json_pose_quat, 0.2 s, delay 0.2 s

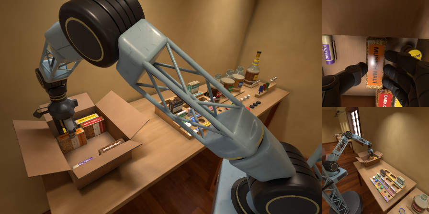R 849 -60 115, 0 -1 -100, 91 -42 1, 29, tips 0 -26 176, 30 26 178, 0 25 178, -30 26 178. Base. Camera 231 338 667, 32 -78 -54, -91 -40 5
{"arm": {"position": [0.849, -0.060, 0.115], "rotation": [0.005, 0.843, 0.538, -0.001], "gripper": 0.029, "thumb": [0.000, -0.026, 0.176], "index": [0.030, 0.026, 0.178], "middle": [0.000, 0.025, 0.178], "ring": [-0.030, 0.026, 0.178]}, "base": [0.000, 0.000, 0.000]}

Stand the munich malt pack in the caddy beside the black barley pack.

{"arm": {"position": [0.805, -0.057, 0.110], "rotation": [0.001, 0.843, 0.537, -0.006], "gripper": 0.027, "thumb": [0.000, -0.027, 0.176], "index": [0.030, 0.024, 0.179], "middle": [0.000, 0.024, 0.178], "ring": [-0.030, 0.024, 0.178]}}
